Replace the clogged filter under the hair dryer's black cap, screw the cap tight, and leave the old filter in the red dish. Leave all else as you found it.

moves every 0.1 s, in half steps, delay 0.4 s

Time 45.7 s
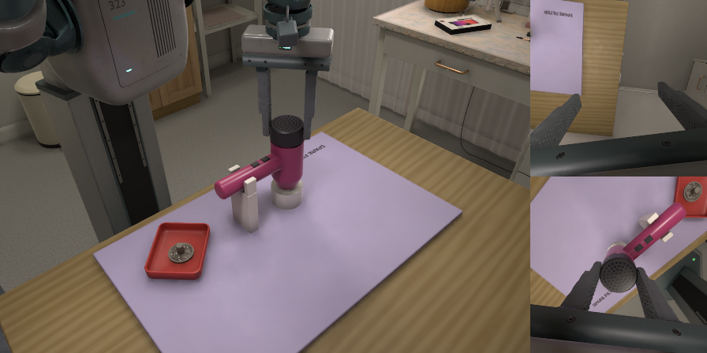C539 R506603404500600500402500520057e441492371 L591559447500600500557500582128e549508520

R497500500500482500500
R499502501500440500500
R499504501500398500500
R497502500500372500500
R499500499500362500500
R497500500501360499500e505558451
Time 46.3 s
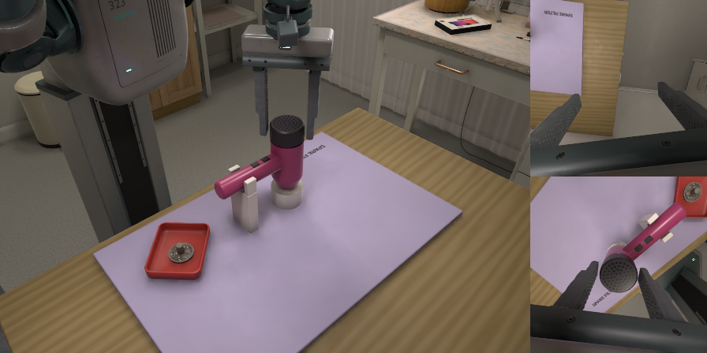C539 R506603404500600500402500518067e441492370 L591559447500600500557500582128e549508520

R497498500501360499500
R497498500500360500500
R497498500500360500500
R497500500500360500500e509552469
R497500500500360500500
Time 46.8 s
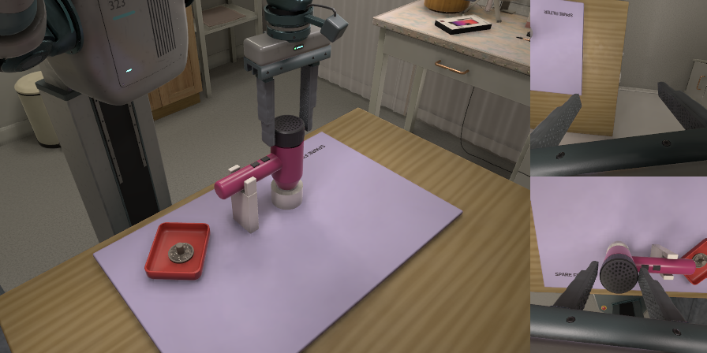C539 R506603404500600500424500435067e441503360 L591559447500600500557500582128e549508520

R499500501500358500500
R499498501500358500500e510550476
R497498500500360500500
R497498500500360500500e507542482
R497500500500360500500
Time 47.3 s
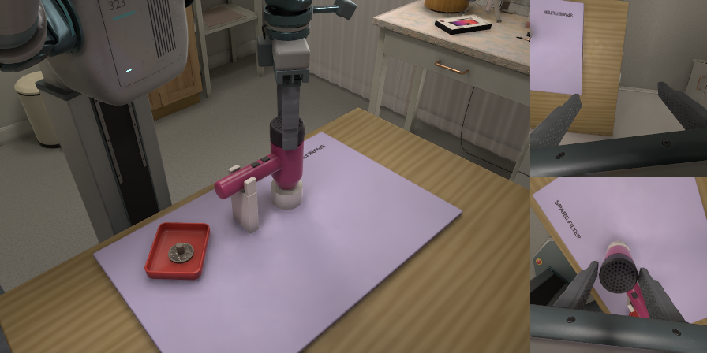C539 R506603404500600500517500402067e442513353 L591559447500600500557500582128e549508520

R499500501500360500500
R497498500500360500500e509540486
R497498500500360500500
R497498500500360500500
R497500500500358500500e510534493
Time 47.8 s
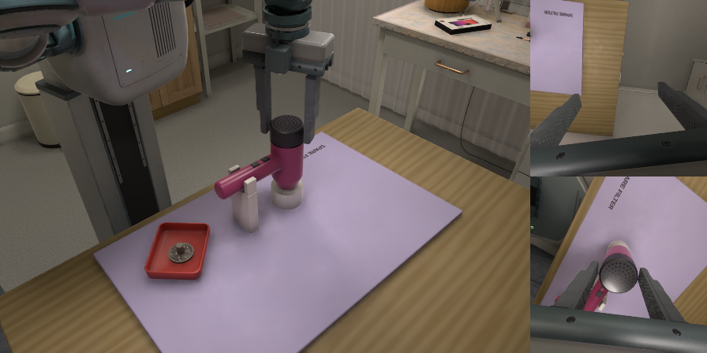C539 R506603404500600500594500466067e444523348 L591559447500600500557500582128e549508520

R499500501499358501500
R499498501500358500500
R499498501500360500500
R497498500500378500500e507528496
R497500500500420500500
